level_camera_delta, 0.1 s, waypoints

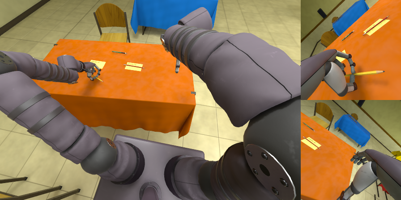R 136 419 476, 0 100 0, 19 0 98, 114, tips 15 -24 137, 21 109 141, 4 109 141, -13 110 136, -28 111 118. L -382 664 585, 0 100 0, -19 0 -98, 0, tips 16 -31 122, 24 -44 123, 7 -38 66, -9 -37 57, -23 -35 53. Camera 696, 0 86 52, 100 0 0

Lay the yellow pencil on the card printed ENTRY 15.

R500501500 L480497572500500500500t502491496i496507495m500500500r500500500l500501501
